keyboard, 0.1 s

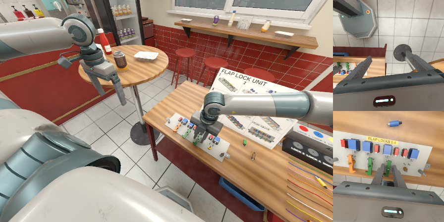R 174 541 288, 1 100 0, 78 0 -62, 30. L -252 344 393, 0 100 0, -88 0 48, 128. Base. Camera 574, 0 75 67, 100 0 0

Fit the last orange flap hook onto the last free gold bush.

R> d16 r9 s10 q4
